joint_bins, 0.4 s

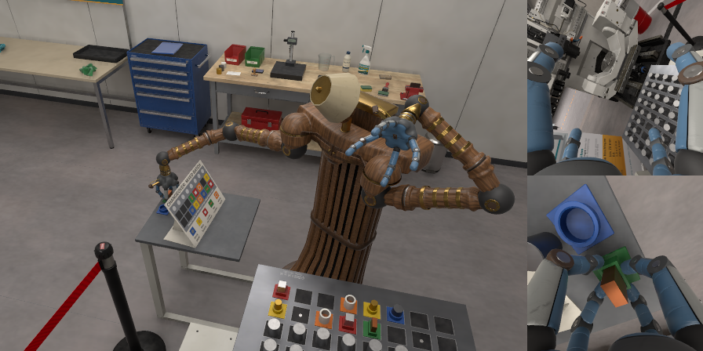R joints 89 79 -103 68 -96 75 -69, 487 -849 811, -1 0 -100, -65 -76 0, 54, tips 0 -37 179, 25 0 177, -1 36 179, -24 0 178. L joints 98 111 1 131 -76 100 -39, 337 335 1656, 95 16 -28, 10 -97 -22, 195, tips 0 110 179, 110 0 179, 0 -110 179, -110 0 179. Torso joints 330. Base. Camera 1315 805 2346, -56 -57 -61, -73 68 3

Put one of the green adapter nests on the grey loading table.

127 125 130 125 125 128 127 51 128 126 129 131 127 131 128 131 130 126 128 130 128 128 128 128 128 128 128 255 128 128 128 128 128 128 128 128 128 128 128 128 129 128 128 128
